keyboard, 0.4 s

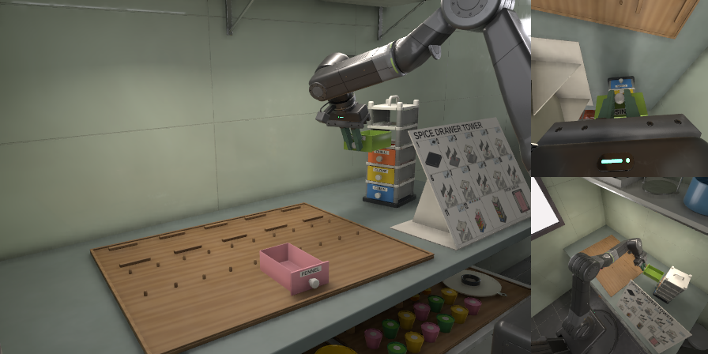R 241 199 1160, 31 89 33, -73 1 68, 17. Base. Camera 410, -1 24 97, 100 3 0

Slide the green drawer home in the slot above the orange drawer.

> d12 f1 w14 i1 x16
